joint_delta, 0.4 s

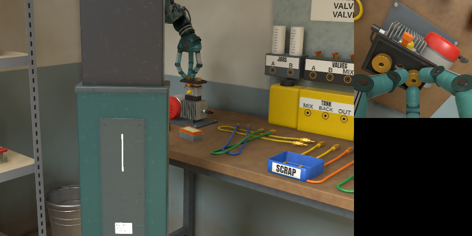R joints 12 48 38 -36 -103 -67, 563 -168 191, 1 0 -100, 62 79 0, 16, tips 0 -16 152, 15 9 152, -14 8 152. Torso joints 818. Base. Camera -1410 -169 505, 97 2 -24, 3 -100 1

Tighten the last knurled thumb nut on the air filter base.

R499499505500496498502t500499500i501501500m499501500 B500500500
